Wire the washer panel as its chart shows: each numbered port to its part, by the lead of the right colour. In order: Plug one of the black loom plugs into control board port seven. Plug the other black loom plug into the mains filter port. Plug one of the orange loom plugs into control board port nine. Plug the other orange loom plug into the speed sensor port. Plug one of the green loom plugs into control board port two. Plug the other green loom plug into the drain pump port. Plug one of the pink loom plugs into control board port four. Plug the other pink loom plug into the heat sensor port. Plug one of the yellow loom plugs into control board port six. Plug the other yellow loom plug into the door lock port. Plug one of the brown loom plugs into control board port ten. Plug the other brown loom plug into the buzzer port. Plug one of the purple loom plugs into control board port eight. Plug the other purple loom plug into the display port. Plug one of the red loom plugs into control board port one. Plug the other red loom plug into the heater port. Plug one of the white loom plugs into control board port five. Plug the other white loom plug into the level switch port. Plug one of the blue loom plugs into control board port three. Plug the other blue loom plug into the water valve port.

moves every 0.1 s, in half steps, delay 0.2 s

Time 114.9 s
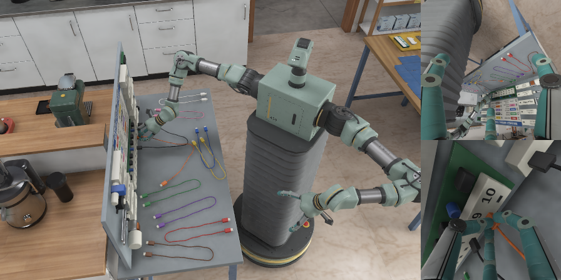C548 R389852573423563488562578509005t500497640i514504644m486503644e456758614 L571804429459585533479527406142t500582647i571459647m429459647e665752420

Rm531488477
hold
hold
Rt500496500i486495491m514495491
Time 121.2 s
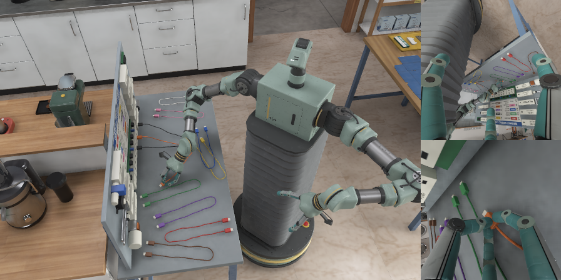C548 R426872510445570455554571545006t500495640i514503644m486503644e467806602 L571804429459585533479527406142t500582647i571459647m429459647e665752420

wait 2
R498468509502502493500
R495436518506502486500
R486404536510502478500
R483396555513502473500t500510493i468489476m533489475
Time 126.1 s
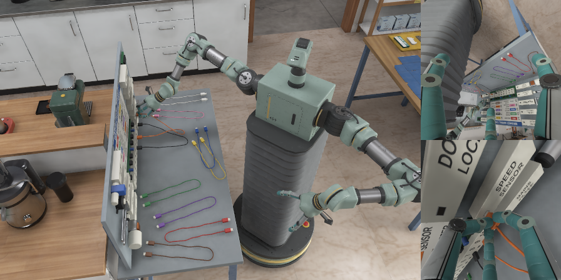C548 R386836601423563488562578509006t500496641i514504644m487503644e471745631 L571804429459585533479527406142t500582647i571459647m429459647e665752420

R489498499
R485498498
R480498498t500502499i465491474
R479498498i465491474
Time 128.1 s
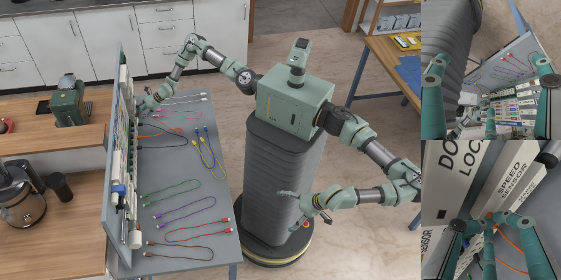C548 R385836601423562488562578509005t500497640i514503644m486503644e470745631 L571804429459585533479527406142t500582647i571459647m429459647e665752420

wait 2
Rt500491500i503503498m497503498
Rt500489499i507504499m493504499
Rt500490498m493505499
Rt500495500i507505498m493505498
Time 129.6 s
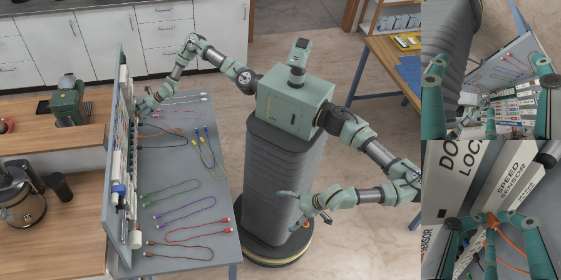C548 R385836601423562488562578509024t500483646i518511647m482510646e471745631 L571804429459585533479527406142t500582647i571459647m429459647e665752420

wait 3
R500498500
hold
hold
R502496501t500500501
hold
Rt500499502
R509496502
R520496502t500497501
R536492502t500498500
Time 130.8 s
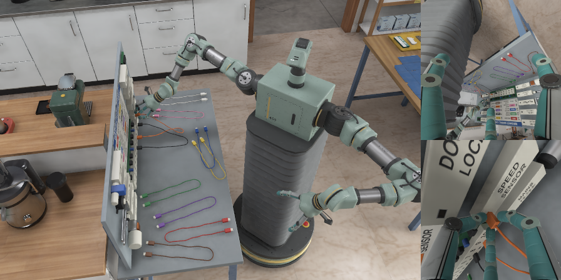C548 R385836601423562488562578509023t500484647i518511647m482510646e471745631 L571804429459585533479527406142t500582647i571459647m429459647e665752420

R554482498t500500499
R569476479501500496500
R576476448502496491500t500501499e514468506
R575486417505494488500e496478493
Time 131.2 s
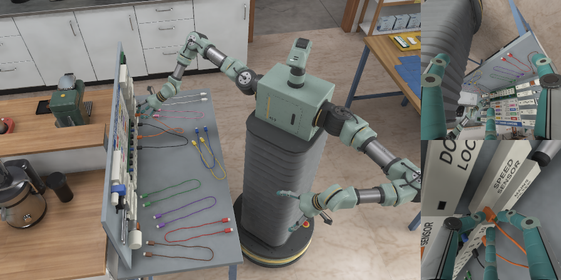C548 R392834601423562488562578509025t500482647i518511647m482510646e474741634 L571804429459585533479527406142t500582647i571459647m429459647e665752420

R566496399504490486500
R554508390506490486500
R545514386506490486500
R540518383504492486500
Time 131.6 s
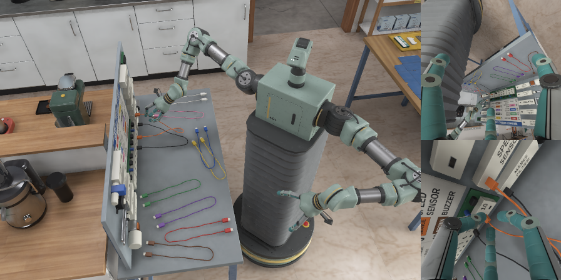C548 R404832587428568487567573514024t500482647i518511647m482510646e472739631 L571804429459585533479527406142t500582647i571459647m429459647e665752420

R534518385504492486500
R530520384503492489500
R527522383503492491500
R522522380504492493500
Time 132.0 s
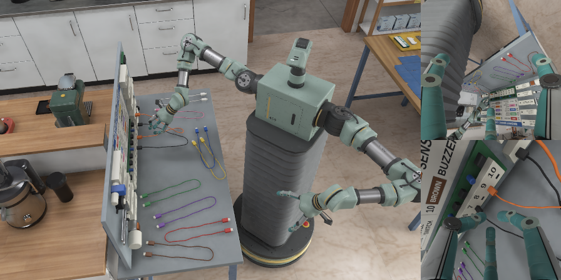C548 R411836566435575485572567520024t500482647i518511647m482510646e463747624 L571804429459585533479527406142t500582647i571459647m429459647e665752420

R516522380503492495500
R512524379501492496500
R508526381499492498500
R503526380498492501500
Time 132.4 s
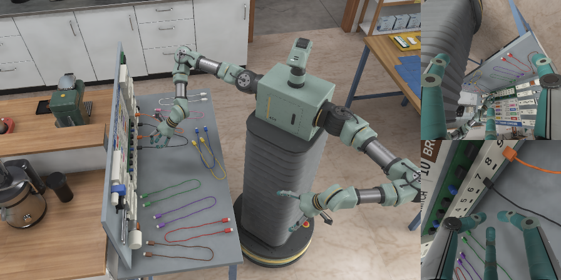C548 R415841544439578484574563525024t500482647i518511647m482510646e455760612 L571804429459585533479527406142t500582647i571459647m429459647e665752420

R500526383499492502500e468568409
R494530385497492505500
R488532385494490508500
R483542388492492509500
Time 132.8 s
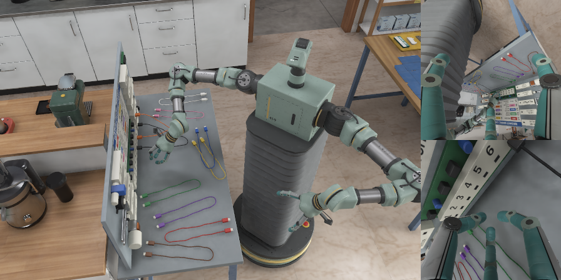C548 R415846522441578481573563528024t500482647i518511647m482510646e449773596 L571804429459585533479527406142t500582647i571459647m429459647e665752420

R480550393491494511500
R480556412493496511500
R481558437495498510500
R486546467495500506500
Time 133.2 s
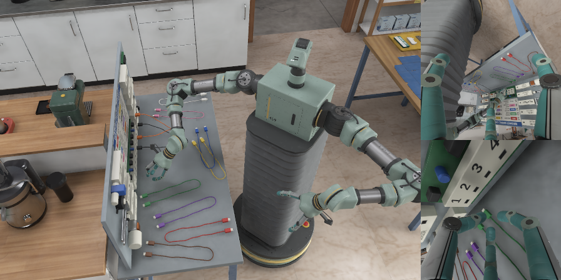C548 R412854502437574475568568528024t500482647i518511647m482510646e448785580 L571804429459585533479527406142t500582647i571459647m429459647e665752420

R494528487497500503500
hold
hold
hold
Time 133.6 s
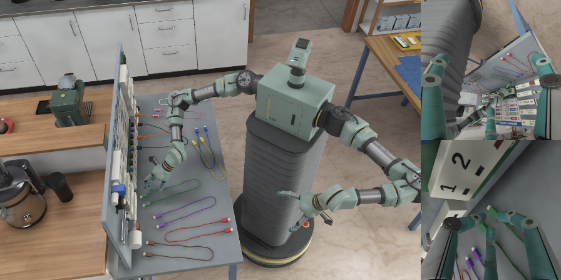C548 R409862495435571473566570527024t500482647i518511647m482510646e449790575 L571804429459585533479527406142t500582647i571459647m429459647e665752420

hold
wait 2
R499498502
hold
hold
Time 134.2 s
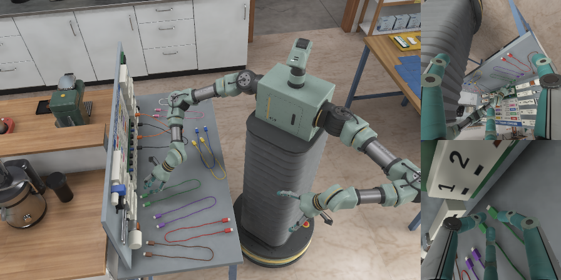C548 R409862495435571473565571527024t500482647i518511647m482510646e449790575 L571804429459585533479527406142t500582647i571459647m429459647e665752420

hold
R488502493t500494500i502501500m498502500
R476510484500502500500t500493500i503501500
R471520480
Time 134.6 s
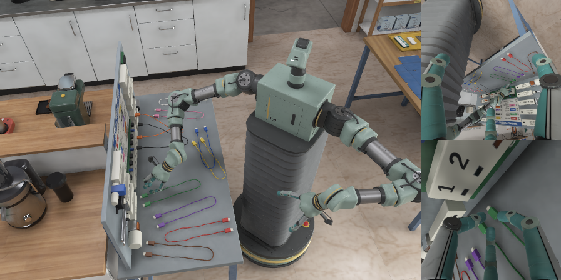C548 R408863495435571473565571527025t500481647i519511647m481510646e449790575 L571804429459585533479527406142t500582647i571459647m429459647e665752420

R476526482
R484530490m499500500
R495528497
R501524502
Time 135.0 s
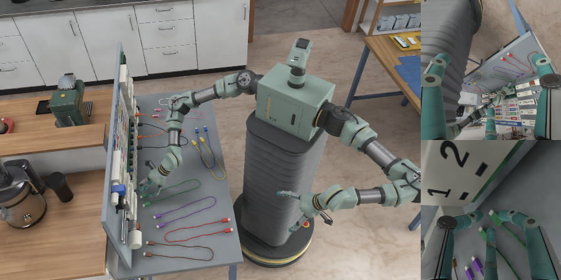C548 R403867491435571473566570527032t500476647i521512647m480512646e450793570 L571804429459585533479527406142t500582647i571459647m429459647e665752420

R503516503
R501508502
Ri500501500
hold
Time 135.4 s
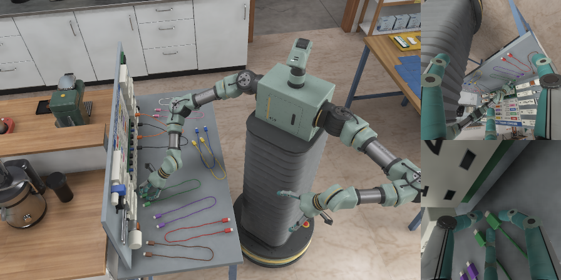C548 R403871491435571473565571527032t500476647i521511646m479511646e451795569 L571804429459585533479527406142t500582647i571459647m429459647e665752420

Rm500502501
Ri500503501
Rt500504500i497500501m503500501
Rt500512500i490496501m510496501
R501502502500502500500t500512500i489496500m510495500
R501504502t500504499i495499498m504499498
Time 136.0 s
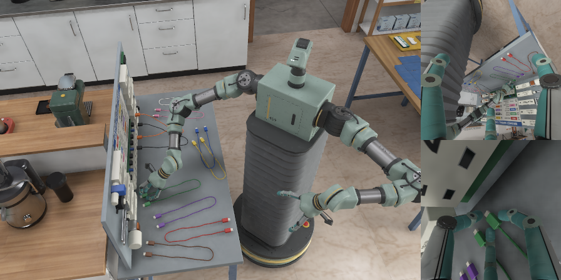C548 R403871491435571473565571527028t500477647i520510647m481510646e451795568 L571804429459585533479527406142t500582647i571459647m429459647e665752420

R501504502t500508495i486493492m514493492
Rt500515490i476488483m524488483
Rt500521486i469485476m531485476
Rt500516489i468487475m532487475
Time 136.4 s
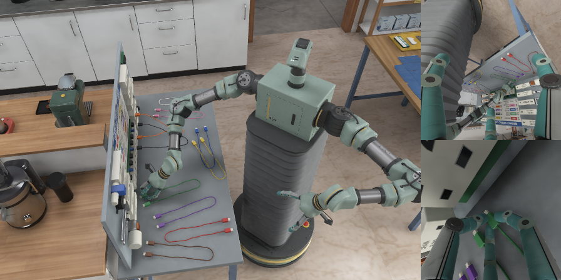C548 R403872491434571474566571526012t500489644i515505646m485505646e451796568 L571804429459585534479527406142t500582647i571459647m429459647e665752420

Rt500513491i468488475
R502498501t500511493m532488475
Rt500510494i467488475
hold
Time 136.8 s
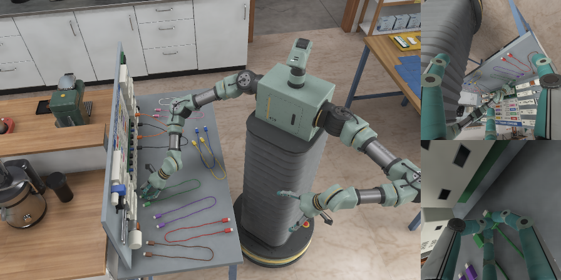C548 R403872491434571474566571526005t500496639i514502645m486502644e451795568 L571804429459585533479527406142t500582647i571459647m429459647e665752420

R503496503m533488475
R514478506
R527458515499502502500
R535438533498512509500
R535430554498520513500t500509495i466489475m533489475
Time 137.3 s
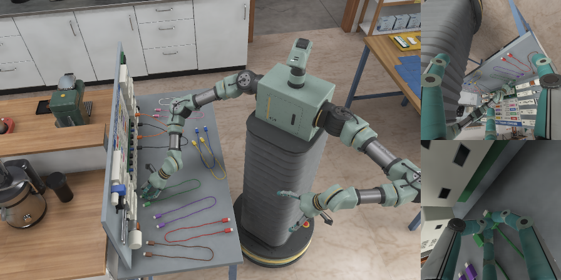C548 R405870492434571474566571526005t500496640i514502645m486502644e451794570 L571804429459585533479527406142t500582647i571459647m429459647e665752420

R522424566496528514500
R503424566495528512500e493472538
R480442550497526509500i466489474m534489474
R466466531498520507500
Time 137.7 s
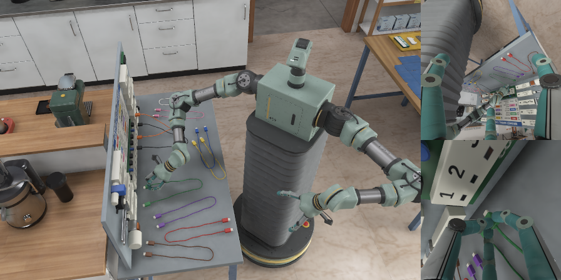C548 R410858501427565481563576517005t500496640i514502645m486502645e450791578 L571804429459585533479527406142t500582647i571459647m429459647e665752420

R471488515499512504500
hold
Rt500508495i465490473m534490473
hold
